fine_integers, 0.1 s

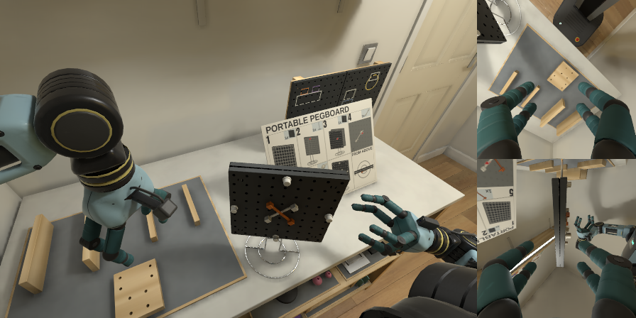R 261 -422 1048, 61 75 24, -78 63 2, 64, tips 19 -41 131, 19 40 131, -19 41 131, -19 -40 131. L 381 16 1144, 5 4 -100, -61 79 0, 63, tips 18 40 131, 19 -40 131, -19 -40 131, -19 40 131. Base. Head -27 41. Camera 127 -40 1476, 67 -34 -66, -45 -89 0
26065,-42203,104840,-5715,12396,7700,6444,1880,-4063,13099,1857,4001,13098,-1857,4053,13082,-1857,-4046,13130,38077,1609,114389,-9912,29193,312,6349,1841,3957,13147,1857,-4013,13089,-1857,-3968,13098,-1857,3997,13089,0,0,0,-4687,7181

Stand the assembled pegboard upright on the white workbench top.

done
